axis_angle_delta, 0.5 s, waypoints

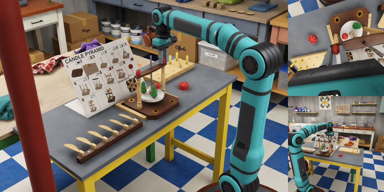R 581 -91 218, 1 0 -100, 0 100 0, 22. Base. Camera -463 1129 904, 61 -63 -48, -73 -68 -3

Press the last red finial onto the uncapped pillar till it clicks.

position: 0.1 0.0 -0.3; rotation: 0.19 0.98 -0.01 0.3; gripper: 0.0
base: 0.0 0.0 0.0
